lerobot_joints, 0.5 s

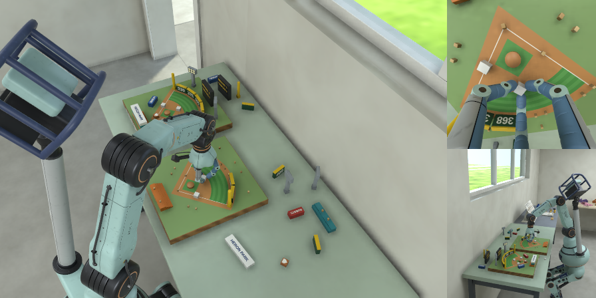R joints -24 6 105 -6 58 -9, 394 165 52, -1 0 -100, 82 58 -1, 18, tips 0 -17 146, 14 8 145, -15 8 145. Torso joints 109. Base. Camera -77 -582 1154, 41 54 -74, 79 -61 -1
{"j1.pos": -23.6, "j2.pos": 6.1, "j3.pos": 105.2, "j4.pos": -5.6, "j5.pos": 58.2, "j6.pos": -9.2, "grip.pos": 12, "thumb_x.pos": 0.0, "thumb_y.pos": -17.4, "thumb_z.pos": 145.5, "index_x.pos": 13.7, "index_y.pos": 7.7, "index_z.pos": 145.1, "middle_x.pos": -15.1, "middle_y.pos": 8.3, "middle_z.pos": 145.2, "t1.pos": 108.8, "forward.pos": 0.0, "left.pos": 0.0, "turn_left.pos": 0.0}

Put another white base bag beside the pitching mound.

{"j1.pos": -23.5, "j2.pos": 6.6, "j3.pos": 105.6, "j4.pos": -5.7, "j5.pos": 57.3, "j6.pos": -9.7, "grip.pos": 2, "thumb_x.pos": 0.0, "thumb_y.pos": -14.9, "thumb_z.pos": 144.5, "index_x.pos": 10.3, "index_y.pos": 5.9, "index_z.pos": 144.0, "middle_x.pos": -11.2, "middle_y.pos": 5.6, "middle_z.pos": 143.3, "t1.pos": 108.8, "forward.pos": 0.1, "left.pos": 0.1, "turn_left.pos": 0.0}
